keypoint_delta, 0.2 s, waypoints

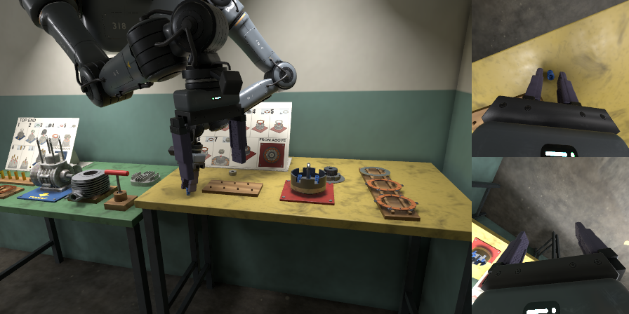R -42 156 480, 4 100 -1, -79 3 -62, 94. L -178 401 975, -15 98 -14, -70 0 71, 30. Base. Camera 431, -1 29 96, 100 4 0

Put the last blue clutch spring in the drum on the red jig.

L500500500521500479479500522
